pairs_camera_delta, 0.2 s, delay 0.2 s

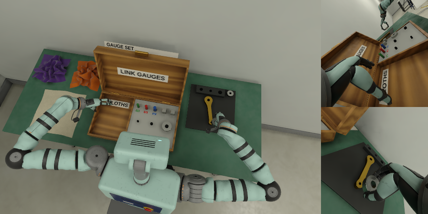R 313 83 1061, 0 36 93, 19 -92 35, 41, tips 12 12 105, 18 66 105, 3 65 105. L -323 1 1050, 24 26 93, -90 43 11, 81, tips 13 10 103, 18 -89 104, 3 -90 105. Base. Camera 1107, 0 -36 -93

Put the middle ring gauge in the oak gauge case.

R: position x=-87 y=-23 z=-3 rotation rx=-0.1 ry=+0.1 rz=-0.4 grip=-15 thumb thumb_x=+2 thumb_y=+27 thumb_z=-7 index index_x=-1 index_y=-18 index_z=-4 middle middle_x=+1 middle_y=-11 middle_z=-3 | L: position x=-1 y=+0 z=+1 rotation rx=+0.0 ry=+0.1 rz=+0.0 index index_x=+0 index_y=+0 index_z=+0 | base forward=+0 left=+0 turn_left=+0.0
